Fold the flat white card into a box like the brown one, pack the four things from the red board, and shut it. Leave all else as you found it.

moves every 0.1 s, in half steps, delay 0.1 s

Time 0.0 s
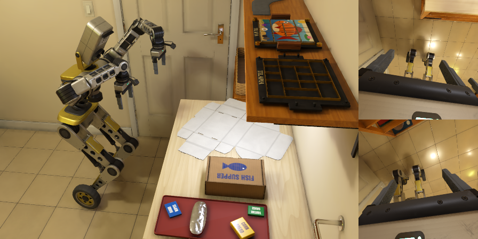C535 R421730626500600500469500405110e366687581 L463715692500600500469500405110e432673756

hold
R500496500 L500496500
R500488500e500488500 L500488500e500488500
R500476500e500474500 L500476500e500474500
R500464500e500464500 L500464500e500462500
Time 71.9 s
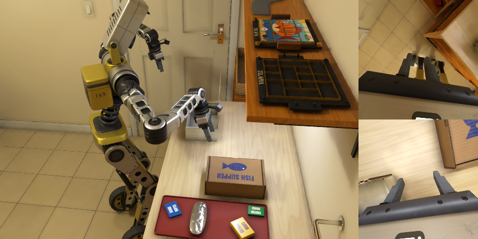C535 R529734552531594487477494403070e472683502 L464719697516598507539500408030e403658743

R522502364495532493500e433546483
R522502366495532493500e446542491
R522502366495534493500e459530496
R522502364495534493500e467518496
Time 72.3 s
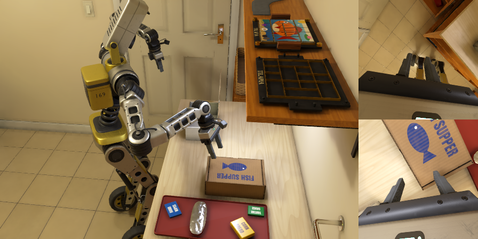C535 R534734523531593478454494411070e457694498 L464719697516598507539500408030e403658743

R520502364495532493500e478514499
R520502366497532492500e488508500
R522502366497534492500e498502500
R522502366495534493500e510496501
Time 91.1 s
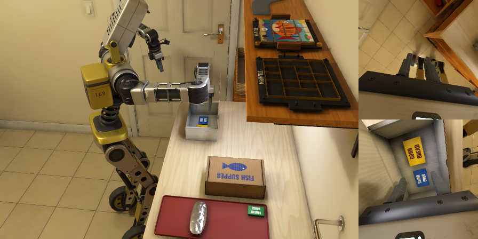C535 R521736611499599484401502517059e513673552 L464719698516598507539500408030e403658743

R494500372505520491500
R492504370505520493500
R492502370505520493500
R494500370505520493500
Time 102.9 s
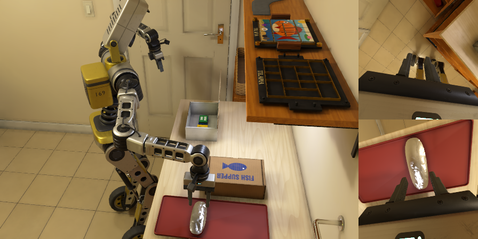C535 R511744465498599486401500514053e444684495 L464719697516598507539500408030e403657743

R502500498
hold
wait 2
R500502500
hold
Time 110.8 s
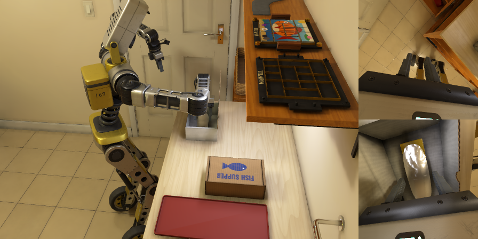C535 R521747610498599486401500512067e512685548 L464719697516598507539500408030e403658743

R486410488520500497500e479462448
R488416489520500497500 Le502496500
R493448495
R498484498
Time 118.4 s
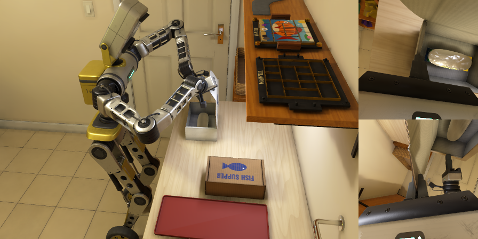C535 R532697598547552572420559510002e463686505 L522740640538592496488500401000e490661707

R488524502492500441500
R492524501492498441500
R494526501492498441500
R496526503494496440500e463596507
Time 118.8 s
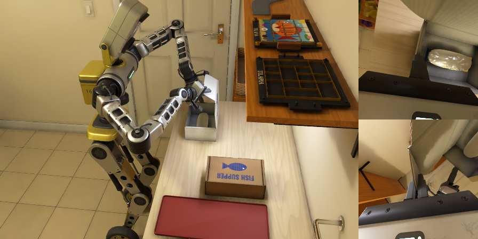C535 R528700599567529569455589506002e455695500 L522740640538592496488500401000e490661707

R496526503494496440500e457612522
R498524502492496445500e450612533
R502516502495498466500
hold
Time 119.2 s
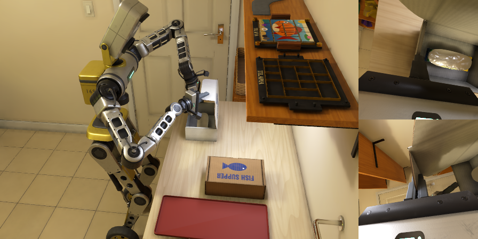C535 R527704599573501569498600500002e446718504 L522740640538592496488500401000e490661707

R506506499
hold
R504506499500502500540 L500508502500500502540
R504506499500502500540 L500502502500500502540
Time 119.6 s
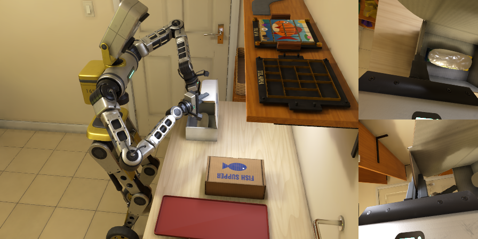C535 R527704599572498569503600500002e444721505 L522740640538592496488500401000e490661707

R504502497500500502540 L498494502500500502540
R500494486502500514534 L497480505500500500539
R498486470504500526500e500456470 L493474511
R494478454503500540500 L490472517500498500500
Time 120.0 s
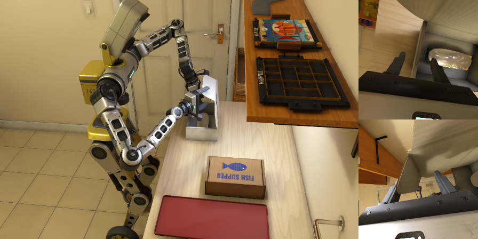C535 R527704598573501569499600500077e444719504 L521739640537593496488500401075e489661708

R492472445505500550500 L487474520498498502500
R492472441505500552500 L487474524497494505500
R494476440505500552500 L492474527491486511500
R496480444507500550500 L498476529485474522500
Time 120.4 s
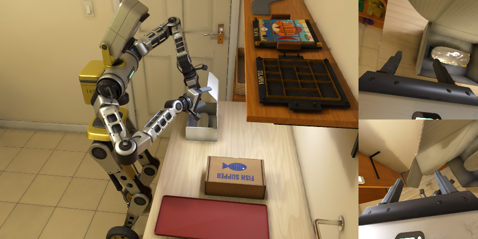C535 R526699587569522569466594504076e443699494 L519733645536593496490499400076e484659714

R500488456505500540500 L506482525478460533500
R503498463504500532500 L513486522473452542500e485510520
R506504467504500526500 L515488522472448546500e488514518
R508504467503500524500 L517484522470446547500e492516513
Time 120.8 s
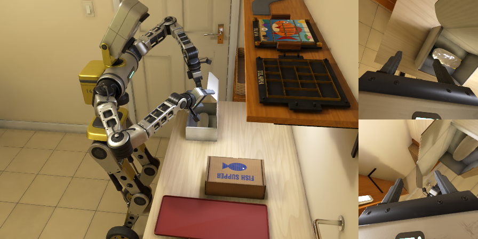C535 R525696576560539570440579507076e440690491 L520728650516598488519485403076e479661720

R508504469503500524500 L517484520470444547500
R508504469503500524500 L519484518470444547500
R508504469503500524500 L519484518470446547500
R508504469503500524500 L521482517470446547500
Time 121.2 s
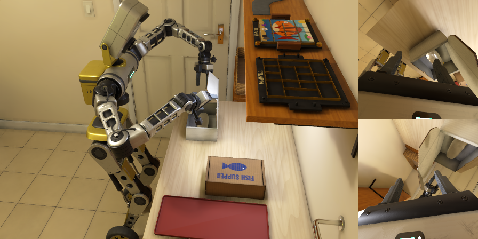C535 R527697569552548571427567509076e440689491 L524725654491594467562480424076e478665723

R508506469501498524500 L525480517470446545500
R512510470502498526500 L532480514473450540500
R523522477500496532500 L545482508478460533500
R536536483497494539500 L561486500483472525500e534504469
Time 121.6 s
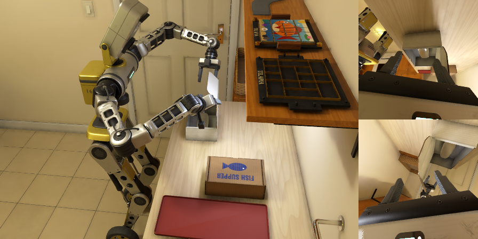C535 R529698562542555572415552509076e444689492 L529721658480579442591493458076e478670724

R549548491496492545500 L576488492490482516500e549498449
R554554497494490547500 L581490487495492507500
R546548500493490539500 L571494488
R536538501494492529500 L557496490500498500500
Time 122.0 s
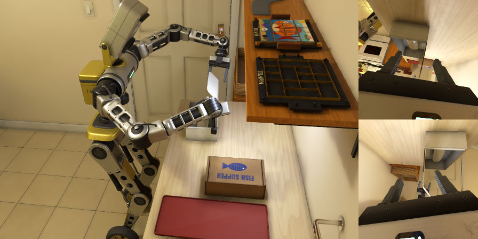C535 R538708560517566573403523503076e460688503 L544718657479570432596503472076e487671714

R532532500495494525500 L549494491
R532532500497496525500 L547496491
R524524499497498521500 L537498493
R512512498
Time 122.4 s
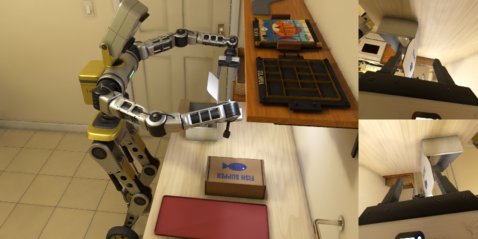C535 R546715560499570572400502496076e475686519 L556717655479570432596503473076e496673701

hold
hold
R502500498500500500500
hold
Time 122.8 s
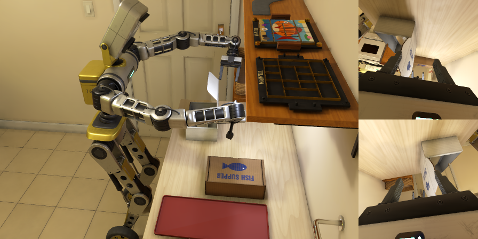C535 R547717560495570571400497496076e478685524 L558716654479570432596503473076e497674697

hold
hold
hold
R500500502
hold
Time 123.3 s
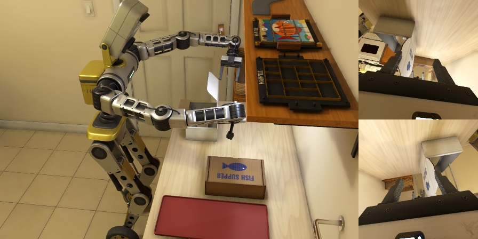C535 R547717560495570571400497496076e478684524 L558716654479570432596503473076e497674697

hold
hold
R499498504500500498500 L497500496500500498500
R497498510499500494500 L493498491499500496500
R494498515499500494500 L490498487499500494500
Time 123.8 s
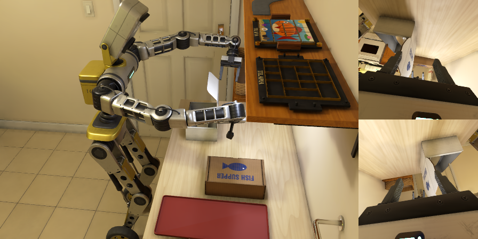C535 R547716560496570571400498496076e478685523 L558717654480571432596502473076e497674698

R494498513499500494500 L490498487499500494500
R496498513499498494500 L492498487499498494500
R496498513e490496489 L490498489499498494500
R487498512500500498500 L485498492
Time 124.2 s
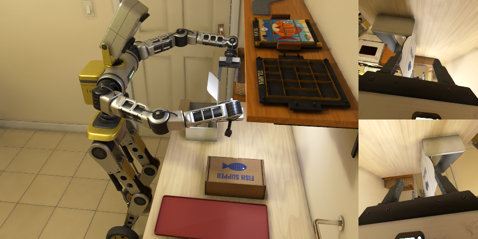C535 R546716563499571570400503495076e475686520 L556716651483571432596498474076e494672703

R482500513 L479500493
R474500516 L472500490
R470500520502500500500 L466500487e483488527
R467500527 L461500481
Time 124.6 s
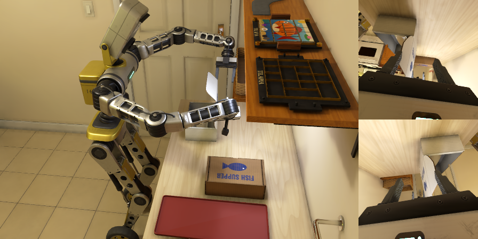C535 R542716565499572570400504495077e472686515 L551716651484572432596496474076e491671709

R464500533 L460502475
R467502539 L462504471
R472504544 L463504465
R478504547 L470504456
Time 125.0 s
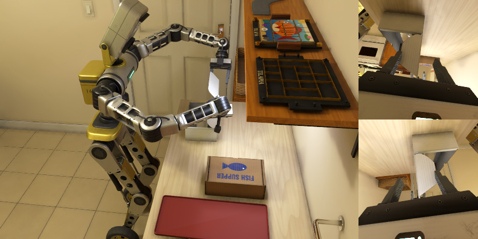C535 R535716571499571570400504495077e468687510 L543716647484571432596496474076e487669714

R487504550 L477502453
R495502549 L486500454
R500500542 L491500461
R500498526 L494500475
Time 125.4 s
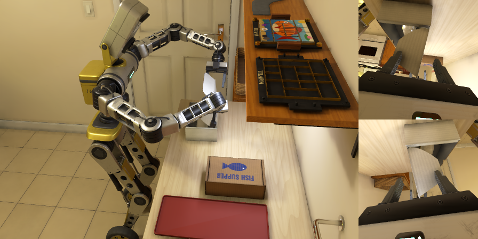C535 R532717581499571570400504495076e468688511 L538717638484571432596496474076e487668714

hold
hold
hold
R506494499499502476468 L504492499497498476468e484490518
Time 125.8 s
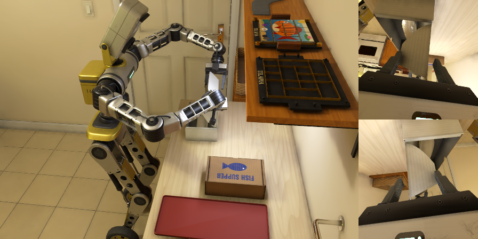C535 R532716584499571570400504495077e469688512 L537716634484571432596496474076e487668713

R510486501495502452500 L508486497495498452500e465488539
R506480501496504442500 L508480497494498442500e460494544
R506480503496504444500 L508480497492496445500e459500542
R503484504497504446500 L504482497493496447500e459506540
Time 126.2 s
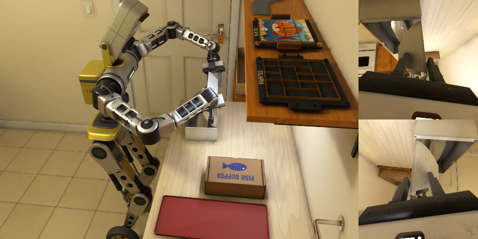C535 R533714584520570568405531496045e464688506 L538714634505571429592469475044e482667720

R494486503495502450500 L494488499493498448500e459508538
R476496503496502456500 L476496501494498456500e457508536
R462506505497500464500 L462506503495500464500e454506535
R454514506498500470500 L454512502496500468500e456512532
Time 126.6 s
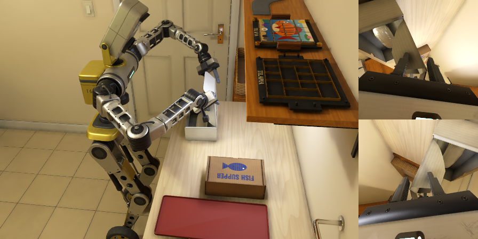C535 R531711584546560565423563496045e455689499 L537712634531561427575437479044e473668728

R452520507498500472500 L454518502496500472500e460522530
R453524509499500476500 L454524502497500478500e465528525
R455530508498500482500 L456528504498500482500e467534521
R459530508498500486500 L458530504498500486500e468536520
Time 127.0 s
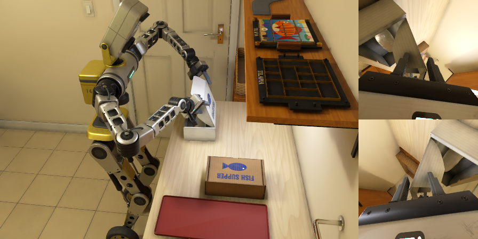C535 R521715585558550564438578495045e445692493 L527715635543551425560422481044e464672735

R460534505499500490500 L460534503498500488500
R464534505499498492500 L464536503499500492500
R470534504499500496500 L468534502499500496500
R484520502500500498500 L482522502
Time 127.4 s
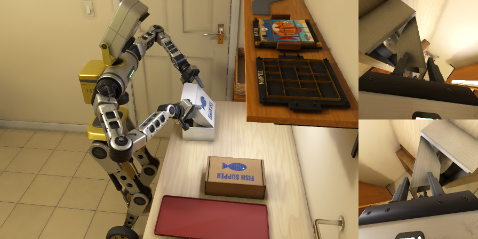C535 R512721587562545564446584493045e439696491 L518721636547545424551416482044e457679738

R496508501
L502504500
hold
hold
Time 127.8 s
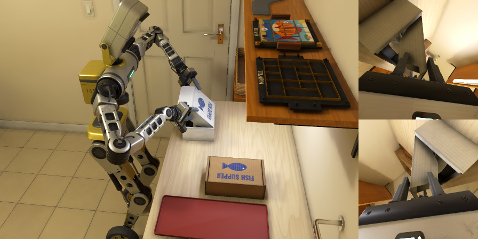C535 R510724587563545564447584493045e437698491 L515723636547545424551416482044e456680739

L513494518503496506500
L527486535506494513500
L546482526511486533500
L564488507518478556500
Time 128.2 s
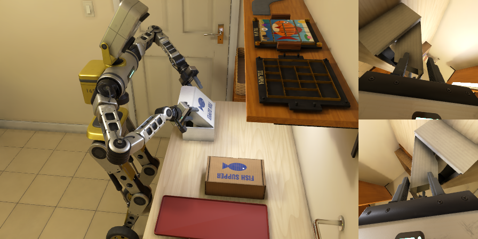C535 R510724587563545564447584493045e437698491 L518722640547548426555419482044e454679739

L574490492521472568500
R500502500 L570490482522470570500
L550498453516478560500
L529510417510488547500
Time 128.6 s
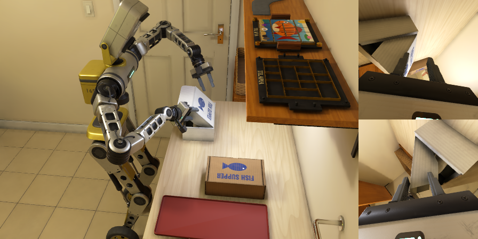C535 R510724587563545564446584493045e437698491 L533720639530576443588455486044e473668728

L512522397507494535500
L501524393504498526500
L494522410502500516500e546498421
L488520431e528496442
